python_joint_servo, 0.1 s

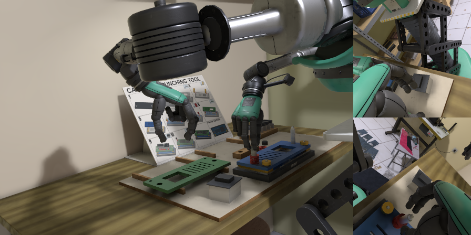R joints 80 40 -97 116 96 -49 -37, 312 21 908, -2 0 -100, -27 96 1, 29, tips 15 25 124, 24 69 125, 6 69 125, -10 41 63, -21 39 58. L joints 67 76 -67 106 120 -96 -98, 345 295 992, -1 0 -100, 62 78 -1, 42, tips 15 -18 124, 24 -76 125, 6 -75 125, -10 -40 66, -21 -39 60. Torso joints 306. Base. Camera -220 815 1178, 72 -67 -18, -69 -72 -9
right.servo_j([1.391, 0.693, -1.696, 2.018, 1.679, -0.853, -0.654])
right.gripper.move(0.029)
right.move_thumb(0.015, 0.025, 0.124)
right.move_index(0.024, 0.069, 0.125)
right.move_middle(0.006, 0.069, 0.125)
right.move_ring(-0.010, 0.041, 0.063)
right.move_little(-0.021, 0.039, 0.058)
left.servo_j([1.177, 1.327, -1.169, 1.845, 2.098, -1.668, -1.715])
left.gripper.move(0.042)
left.move_thumb(0.015, -0.018, 0.124)
left.move_index(0.024, -0.076, 0.125)
left.move_middle(0.006, -0.075, 0.125)
left.move_ring(-0.010, -0.040, 0.066)
left.move_little(-0.021, -0.039, 0.060)
torso.move(0.306)
base.move(0.000, 0.000, 0.000)

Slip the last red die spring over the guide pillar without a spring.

right.servo_j([1.433, 0.766, -1.635, 2.041, 1.789, -0.940, -0.738])
right.gripper.move(0.030)
right.move_thumb(0.015, 0.024, 0.124)
right.move_ring(-0.010, 0.041, 0.065)
right.move_little(-0.021, 0.039, 0.059)
left.servo_j([1.158, 1.226, -1.177, 1.886, 2.055, -1.567, -1.570])
left.gripper.move(0.036)
left.move_thumb(0.015, -0.021, 0.124)
left.move_index(0.024, -0.072, 0.125)
left.move_middle(0.007, -0.072, 0.125)
left.move_ring(-0.010, -0.040, 0.065)
left.move_little(-0.021, -0.039, 0.059)
